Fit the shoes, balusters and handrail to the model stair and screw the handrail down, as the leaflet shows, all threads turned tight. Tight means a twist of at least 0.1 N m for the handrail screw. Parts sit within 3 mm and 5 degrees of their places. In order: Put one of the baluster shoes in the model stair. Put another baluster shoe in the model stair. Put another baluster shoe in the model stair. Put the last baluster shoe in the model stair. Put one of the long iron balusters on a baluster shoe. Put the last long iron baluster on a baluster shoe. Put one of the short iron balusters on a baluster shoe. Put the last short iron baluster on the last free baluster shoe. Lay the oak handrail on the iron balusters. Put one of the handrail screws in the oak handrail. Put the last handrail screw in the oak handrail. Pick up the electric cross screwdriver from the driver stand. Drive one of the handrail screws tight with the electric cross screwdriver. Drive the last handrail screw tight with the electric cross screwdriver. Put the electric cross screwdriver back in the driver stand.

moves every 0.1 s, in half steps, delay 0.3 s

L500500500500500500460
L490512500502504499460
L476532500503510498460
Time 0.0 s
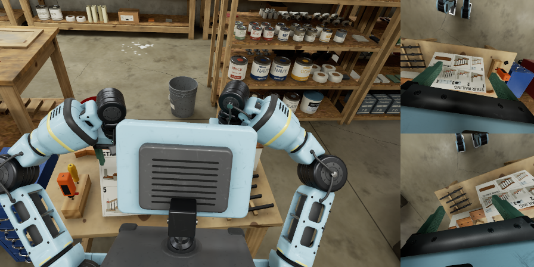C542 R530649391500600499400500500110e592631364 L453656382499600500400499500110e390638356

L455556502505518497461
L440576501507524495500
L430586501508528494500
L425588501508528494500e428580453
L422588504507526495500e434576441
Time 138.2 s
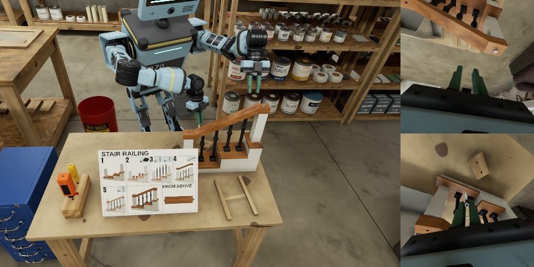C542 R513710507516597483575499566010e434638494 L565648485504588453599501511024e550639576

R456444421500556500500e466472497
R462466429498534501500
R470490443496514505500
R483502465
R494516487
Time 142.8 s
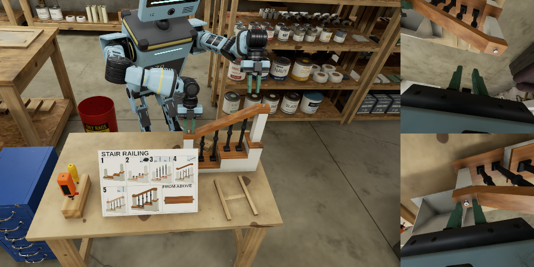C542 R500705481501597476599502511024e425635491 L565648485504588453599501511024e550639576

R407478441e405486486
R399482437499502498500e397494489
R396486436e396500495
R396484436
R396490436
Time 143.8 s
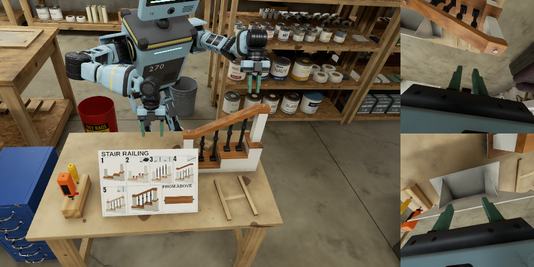C542 R458693456502597475599500510066e383632490 L565648485504588453599501511024e550639576

R398510435e445522519
R397510433e452520519
R396510436e461516518
R395512437
R396510436
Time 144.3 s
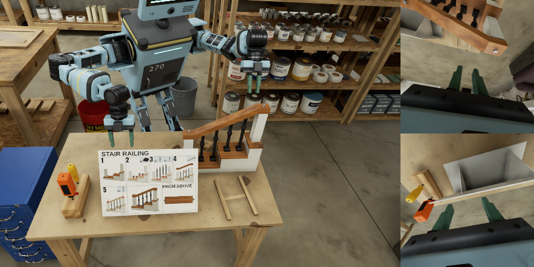C542 R430695439502597476599500510066e365638495 L565648485504588453599501511024e550639576

R397510438
R399512439
R399518439
R410528448498500501500
R434540461
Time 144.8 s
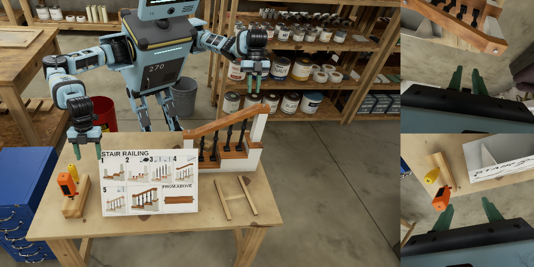C542 R401698422502597476599500510066e356642499 L565648485504588453599501511024e550639576

R457548474
R476554483e511510495
R486558490497500500500
R494558495
R496560498
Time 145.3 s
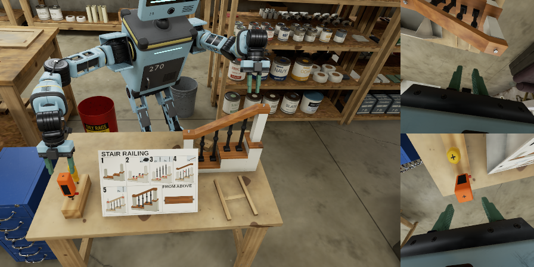C542 R380707410502597476599500510066e358646498 L565648485504588453599501511024e550639576

R499558498
R500548500
R503534500
R500520500
hold
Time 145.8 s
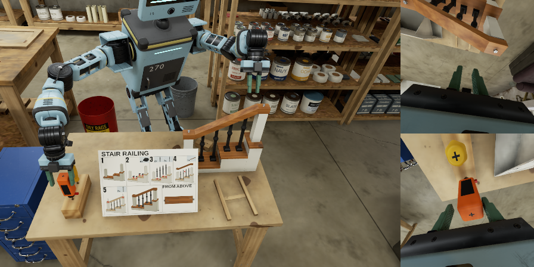C542 R378724409503597474599500510066e361652496 L565648484504588453599501511024e550639576

hold
hold
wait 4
R504506502501500502500
R507510507
R509512506501498502500
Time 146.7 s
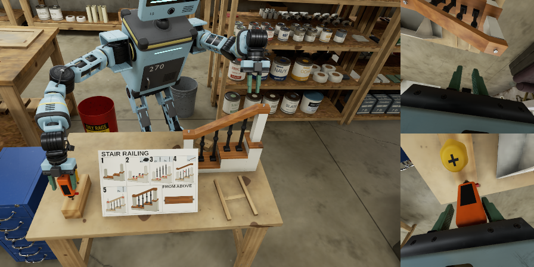C542 R378727409503597474599500510066e361653496 L565648484504588453599501511024e550639576

R506508505
hold
R501502502500500500460
R500500500500500500460
R500500500500500500460
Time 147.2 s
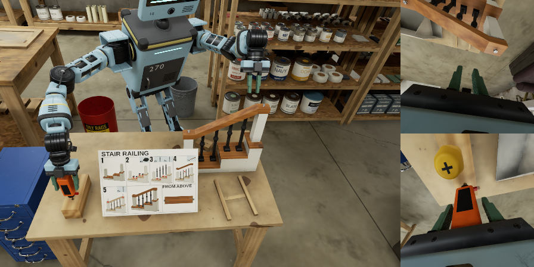C542 R380730410502597475599501511066e362653495 L565648484504588453599501511024e550639576

R500500500500500500460
R500500500500500500490
R500500500500500500490
R500496500500500500490
R500474500
R500442500
R500408500499500498500
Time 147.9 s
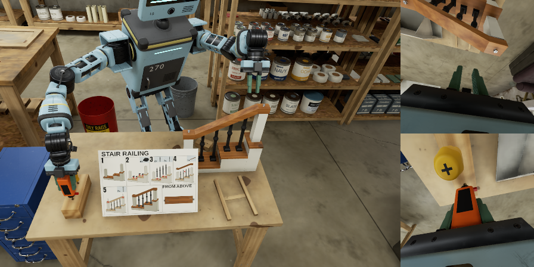C542 R379730410502597475599501511042e362653496 L565648485504588453599501511024e550639576

R503386500e482464513
R512378504498502497500e484460512
R523380505497502495500e488464511
R537384511494500495500e491470509
R546384514493500493500e492470510
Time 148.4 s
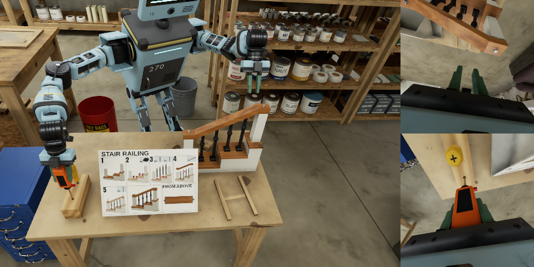C542 R380712410502597475599501511042e358648498 L565648484504588453599501511024e550639576

R550388516493500493500e499472506
R552388518491500491500e502472503
R558394523493500493500e508466501
R566400532494500495500
R574410543
